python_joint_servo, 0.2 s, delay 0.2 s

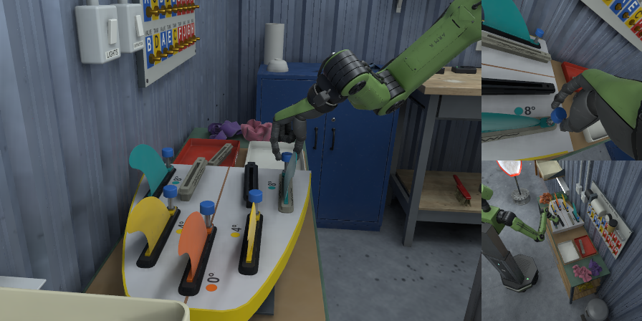R joints 6 39 110 -113 82, 419 -451 158, 0 -4 -100, 8 -100 4, 3, tips 1 35 124, 29 60 126, 7 44 70, -10 41 63. Torso joints 778. Base. Camera 1128 84 485, -67 -64 -36, -70 72 1
arm.servo_j([0.112, 0.687, 1.924, -1.968, 1.436])
arm.gripper.move(0.003)
arm.move_thumb(0.001, 0.035, 0.124)
arm.move_index(0.029, 0.060, 0.126)
arm.move_middle(0.007, 0.044, 0.070)
arm.move_ring(-0.010, 0.041, 0.063)
torso.move(0.778)
base.move(0.000, 0.000, 0.000)

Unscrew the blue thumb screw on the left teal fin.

arm.servo_j([0.110, 0.686, 1.924, -1.966, 1.436])
arm.gripper.move(0.015)
arm.move_thumb(0.008, 0.025, 0.124)
arm.move_index(0.021, 0.069, 0.126)
arm.move_middle(0.007, 0.044, 0.069)
arm.move_ring(-0.010, 0.041, 0.062)
